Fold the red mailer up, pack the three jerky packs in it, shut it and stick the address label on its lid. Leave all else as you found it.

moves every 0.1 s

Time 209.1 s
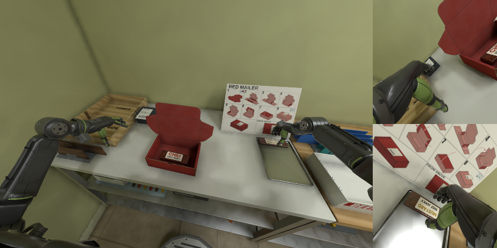C541 R629631371500600500519500598061t515509624i521585625m504586625r488586622l473588609e617571273 L417606354512596523455526415096t515512623i521396625m504394626r487394621l472397603e385601258

R497519497
R499512494
R499505490
R498504487e508497491
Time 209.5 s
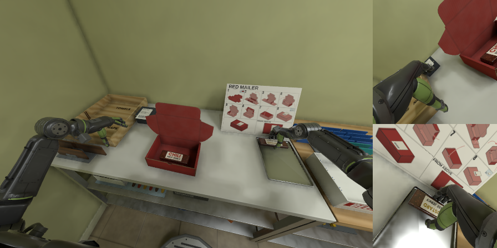C541 R627638370500600500518500598063t515509624i521585625m504588625r488586622l473588609e617574271 L417606354512596523455526415096t515512623i521396625m504394626r487394621l472397603e385601258

R498507486m500497500
R498509488i501500500
R500511491m500495500
R500512493t500513500i500499500m500499500r500488500l500487500
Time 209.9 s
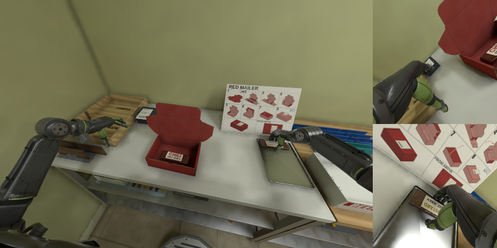C541 R626639367501600503518497598065t515509624i521587625m504590624r488586622l473588609e620573268 L417606354512596523455526415096t515512623i521396625m504394626r487394621l472397603e386602258

R500511494m500499501r500499500
Rt500512500m500499501r500502500l500489500
Rt500501500i500496501r500502500l500507500
Rt501508498i500491500m500495501
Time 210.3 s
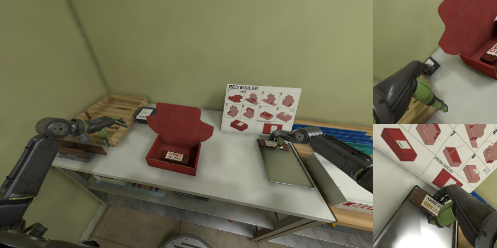C541 R626639368501600504518496598054t515520624i521588625m504591624r487585622l472577609e620573268 L417606354512596523455526415096t515512623i521396625m504394626r487394621l472397603e386602259

Rt501517496i500485500m500492501r500497500
R501507494t502520495i500484499m500492501r500497499
R500502494t501519495i500482499m500489500r500496499l500498500
R500494494l500497500
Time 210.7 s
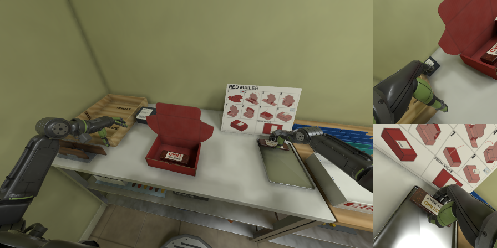C541 R626639367501600503518497598048t515524623i521586625m504589625r487584621l473584609e620573268 L417607354512596523455526415096t515512623i521396625m504394626r487394621l472397603e386602258

R500484495t502519495i499482499
R501473498m500494500r500496500
R500468499t503521494i499483498r500497500
R500475498
